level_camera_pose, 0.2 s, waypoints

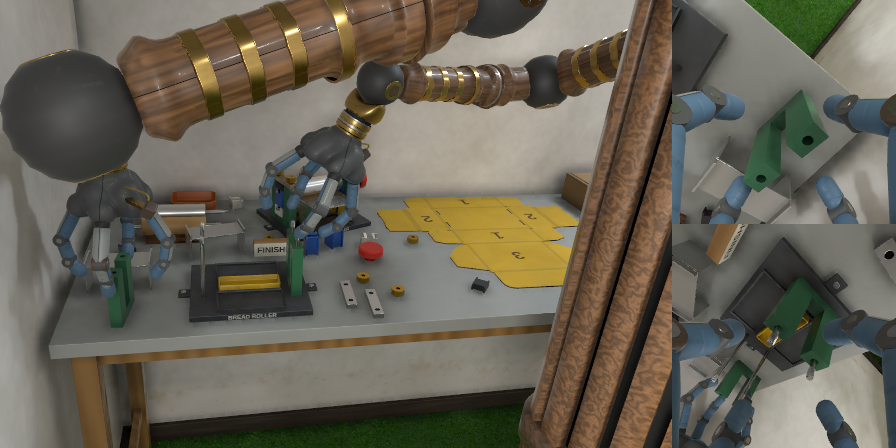R -44 435 984, -47 88 -9, 19 1 -98, 103, tips 0 -61 179, 61 0 179, 0 62 179, -61 0 179. L -341 502 868, 0 100 0, 8 0 -100, 103, tips 0 62 179, 61 0 179, 0 -61 179, -61 0 179. Base. Camera 594, 3 41 91, 100 -6 0
R489609496453588491519501402103t500500500i500500500m500500500r500500500 L415625467500600500508500400103t500500500i500500500m500500500r500500500 B500500500

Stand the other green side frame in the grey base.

R489608497454588492520501402100t500503500i498500500m500497500r503500500 L415625467500600500508500400100t500497500i497500500m500503500r503500500
